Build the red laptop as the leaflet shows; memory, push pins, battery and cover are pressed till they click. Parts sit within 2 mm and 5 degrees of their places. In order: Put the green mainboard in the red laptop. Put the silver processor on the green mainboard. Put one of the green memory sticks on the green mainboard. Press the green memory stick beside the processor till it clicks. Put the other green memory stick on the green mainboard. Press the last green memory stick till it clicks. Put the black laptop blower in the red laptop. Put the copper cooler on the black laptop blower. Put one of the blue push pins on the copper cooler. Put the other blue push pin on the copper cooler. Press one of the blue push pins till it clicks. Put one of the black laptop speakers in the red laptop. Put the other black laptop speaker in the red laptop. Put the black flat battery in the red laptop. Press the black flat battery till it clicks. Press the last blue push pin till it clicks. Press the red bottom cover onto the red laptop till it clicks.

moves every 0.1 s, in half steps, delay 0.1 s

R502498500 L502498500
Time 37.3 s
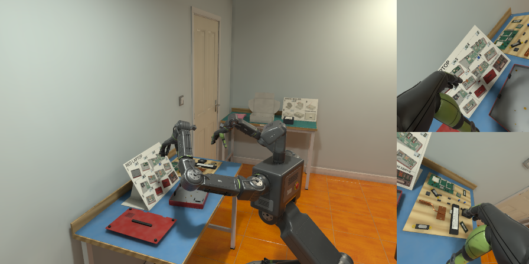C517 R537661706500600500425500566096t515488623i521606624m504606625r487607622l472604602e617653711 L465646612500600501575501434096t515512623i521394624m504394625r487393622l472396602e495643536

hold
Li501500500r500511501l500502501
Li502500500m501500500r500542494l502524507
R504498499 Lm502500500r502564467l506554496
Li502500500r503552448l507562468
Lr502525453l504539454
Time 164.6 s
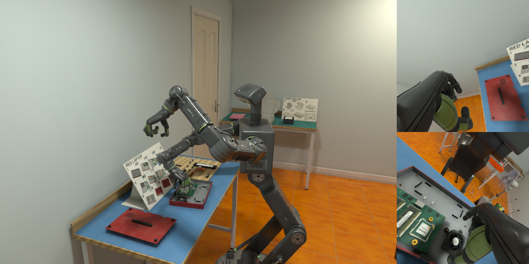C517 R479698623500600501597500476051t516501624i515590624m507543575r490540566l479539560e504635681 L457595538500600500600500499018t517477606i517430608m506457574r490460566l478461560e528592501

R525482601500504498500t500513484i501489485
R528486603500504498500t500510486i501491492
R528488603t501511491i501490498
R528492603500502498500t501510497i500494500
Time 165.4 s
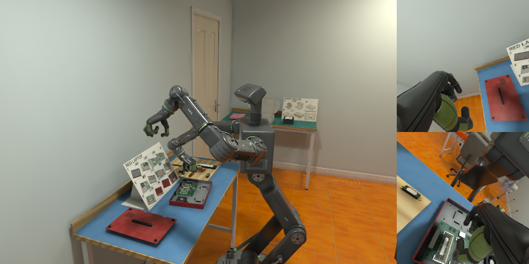C517 R490694666501600500596499471018t517523607i517568608m507543575r490540566l479539560e519631720 L457595538500600500600500499018t517477606i517430608m506457574r490460566l478461560e528593501

R526504603500502498500t500502500
R528504603500504498500t500500499i500498499
R528506603t500503499i501495498m500500498r500500499l500500499
R528512603500502500500t500501499i500498499m500500499r500501500l500499500
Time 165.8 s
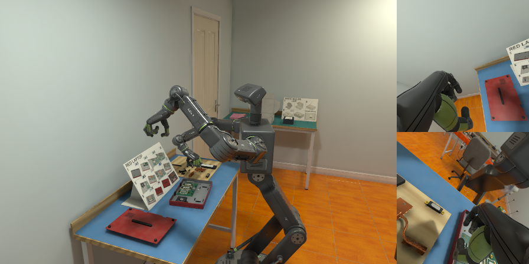C517 R495695686502600500595498469016t517524606i517567608m507543575r490540566l479539560e528630730 L457595538500600500600500499018t517477606i517430608m506457574r490460566l478461560e528593501

R526516603500504500500t500505499i500497499m500500498r500501498l500500498e548492537
R525518597t500501501i499503501m500500501r500500501l500500501
R523522588500502498500
R521526574500502498500l500500501
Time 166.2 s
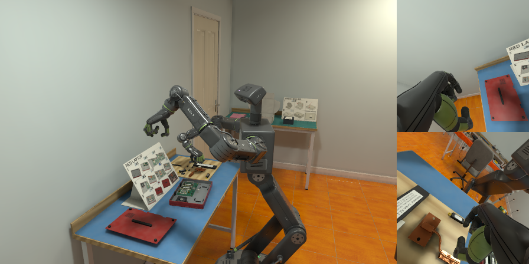C517 R500698708502600499594498467011t517528605i518564607m507543573r490541565l479539559e539629739 L457595539500600500600500499018t517477606i517430608m506457574r490460566l478461560e528593501

R515526556
R509518533
R506506513
hold
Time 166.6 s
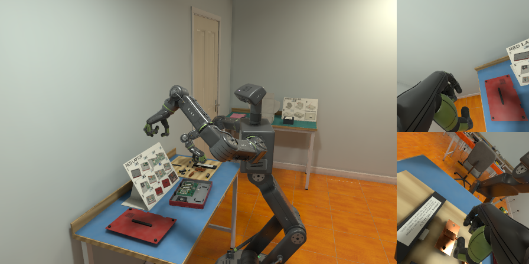C517 R503704720503600499594496466014t517527607i517567608m507543574r490540566l479539560e544630741 L457595539500600500600500499018t517477606i517430608m506457574r490460566l478461560e528593501

R502498498
hold
hold
hold
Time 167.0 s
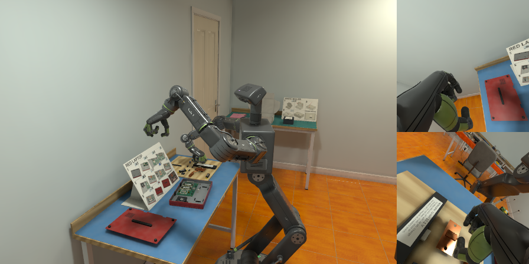C517 R503704720503600499594497466014t517527607i517567608m507543574r490540566l479539560e544630741 L457595539500600500600500499018t517477606i517430608m506457574r490460566l478461560e528593501

R500498498
hold
R502498498
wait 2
R502522500500504500500
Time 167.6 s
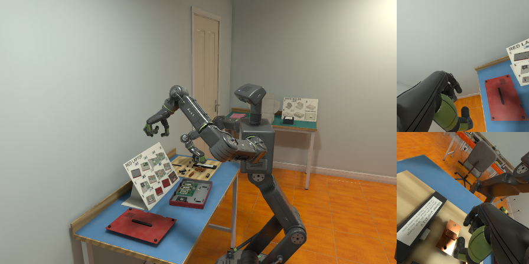C517 R503704720503600499594497466014t517527607i517567608m507543574r490540566l479539560e544630741 L457595539500600500600500499018t517477606i517430608m506457574r490460566l478461560e528593501

R504544497500506500500
R504548497500506500500
R502538498
R502532500
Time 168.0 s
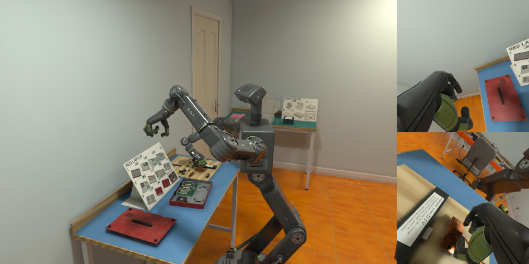C517 R503712719503600499593496462014t517527607i517567608m507543574r490540566l479539560e542634739 L457595539500600500600500499018t517477606i517430608m506457574r490460566l478461560e528593501

R504526499
R504514499
hold
Rt500499501
